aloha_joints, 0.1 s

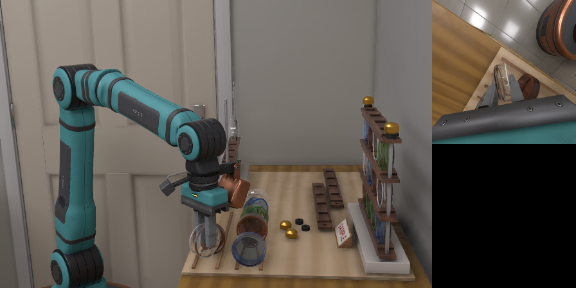R joints 31 7 95 0 78 -89, 633 -338 70, 0 0 -100, -85 53 0, 22. Camera 1047 -1423 560, -32 92 -23, 95 33 -3
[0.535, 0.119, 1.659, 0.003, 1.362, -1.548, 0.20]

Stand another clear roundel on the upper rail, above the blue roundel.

[0.514, 0.084, 1.581, -0.032, 1.477, -1.576, 0.00]
